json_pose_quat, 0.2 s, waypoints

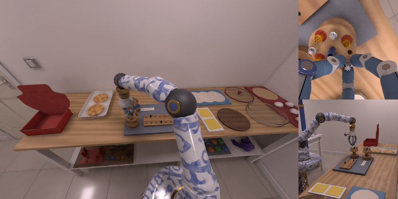R 448 370 165, 0 0 -100, -60 80 0, 8, tips 0 -13 146, 10 6 146, -10 5 146. Base. Camera 23 164 686, 74 11 -66, 15 -99 0
{"arm": {"position": [0.448, 0.370, 0.165], "rotation": [0.002, -0.316, 0.949, 0.000], "gripper": 0.008, "thumb": [0.000, -0.013, 0.146], "index": [0.010, 0.006, 0.146], "middle": [-0.010, 0.005, 0.146]}, "base": [0.000, 0.000, 0.000]}

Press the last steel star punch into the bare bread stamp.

{"arm": {"position": [0.448, 0.374, 0.163], "rotation": [0.004, -0.322, 0.947, 0.001], "gripper": 0.000, "thumb": [0.000, -0.005, 0.143], "index": [0.001, -0.001, 0.141], "middle": [-0.001, 0.001, 0.142]}, "base": [0.000, 0.001, 0.000]}
